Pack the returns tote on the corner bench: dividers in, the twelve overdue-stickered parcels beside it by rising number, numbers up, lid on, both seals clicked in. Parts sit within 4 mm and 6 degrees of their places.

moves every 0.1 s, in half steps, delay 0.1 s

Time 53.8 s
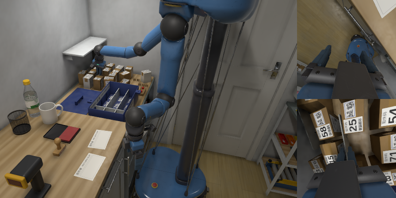C532 R413685631489595529596517479012e495615593 L496675404500600500462500593094e531639472

R499508501
R498518504501500501500
R498520504
R498516504
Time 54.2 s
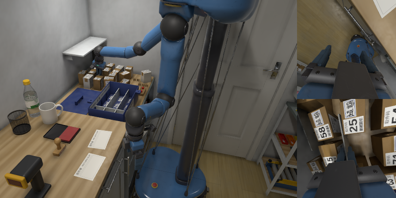C532 R413688632489595529596517479012e494614593 L496675404500600500462500593094e531639472

R497512505
R498512504500500500488
R500510503
R497504503
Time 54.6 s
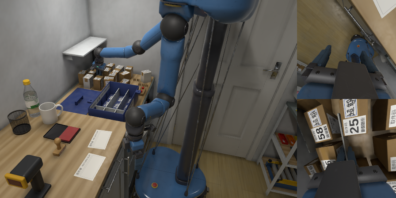C532 R412691633489595529596517479012e493613594 L496675404500600500462500593094e531639472

hold
hold
hold
hold
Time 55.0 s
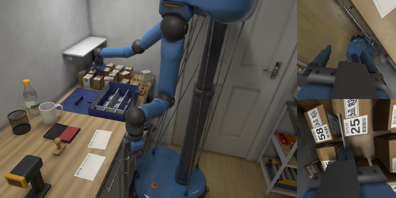C532 R412691633489595529596518479003e492612595 L496675404500600500462500593094e531639472

hold
hold
R501484499
R503466497499500499500
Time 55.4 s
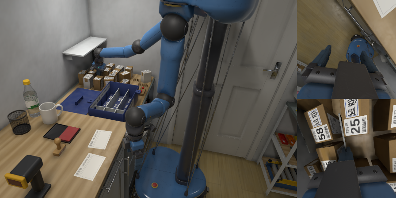C532 R412690633489595529596517479003e492612595 L496675404500600500462500593094e531639472

R503454497
R505450493499500501500
R506448489498502504500
R506446486501502507500
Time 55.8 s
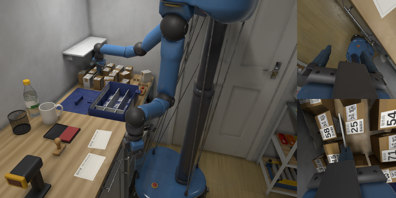C532 R413680632488595528596518479003e495615594 L496675404500600500462500593094e531639472

R507444481502498509500
R507444475499496508500
R513450470500492503500
R519458461500484497500
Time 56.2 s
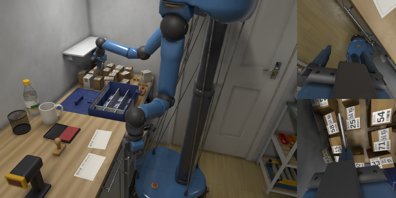C532 R414668627482594528595524481003e501621591 L496675404500600500462500593094e531639472

R530464441501470492500
R542468420501458486500
R550476405501450483500
R552482395500444482500
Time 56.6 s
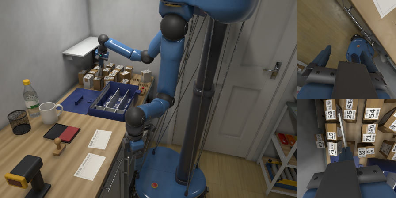C532 R422660613482595524598517506003e507625586 L496675404500600500462500593094e531639472

R552488390501444486500
R551492388502444490500
R552496390501444492500
R550498391502444493500
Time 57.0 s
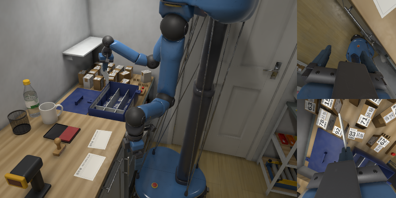C532 R433658589482597518588508546003e517631578 L496675404500600500462500593094e531639472

R549498390503442495500
R551496388504438496500
R552494390503436497500
R552492390503438497500
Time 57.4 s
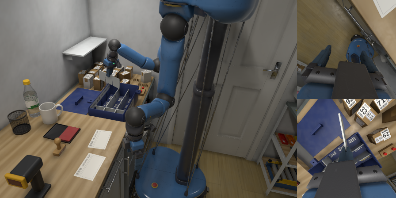C532 R446657562477597511554503584003e529635571 L496675404500600500462500593094e531639472

R550494394504448499500
R545500404503458500500
R536510423500470500500
R525516443500482500500
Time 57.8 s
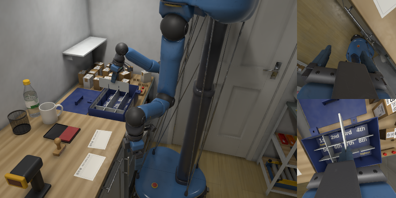C532 R456656541475597506525500597003e535636568 L496675404500600500462500593094e531639472

R516520467
R508520482
R503512492
hold
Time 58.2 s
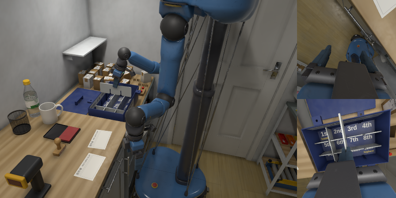C532 R458660536475597506522500598003e537636568 L496675404500600500462500593094e531639472

hold
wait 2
R500496500502500509500
R501494501503500516500
R501504501
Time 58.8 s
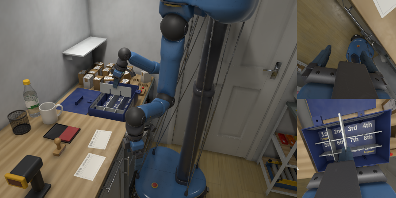C532 R458660536472596506522500598003e538637568 L496675404500600500462500593094e531639472

R501516501
R503516500501500501500
R507510499
R504514499499500499500
